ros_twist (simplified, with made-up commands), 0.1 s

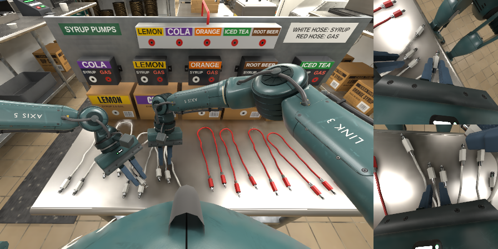R 398 77 38, -40 5 -91, -21 97 14, 17. L 311 142 85, -36 -44 -82, -76 65 -1, 16. Base. Head 0 46. Camera 110 0 520, 70 0 -72, 0 -100 0

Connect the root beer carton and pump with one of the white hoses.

right_twist: {linear: {x: 0.001, y: 0.008, z: -0.059}, angular: {x: -0.02, y: 0.00, z: 0.08}}
right_gripper: {position: 0.017}
left_twist: {linear: {x: 0.000, y: 0.000, z: 0.000}, angular: {x: 0.00, y: 0.00, z: 0.00}}
left_gripper: {position: 0.000}
cmd_vel: {linear: {x: 0.000, y: 0.000}, angular: {z: 0.00}}
head: {pan: 0.00, tilt: 0.00}
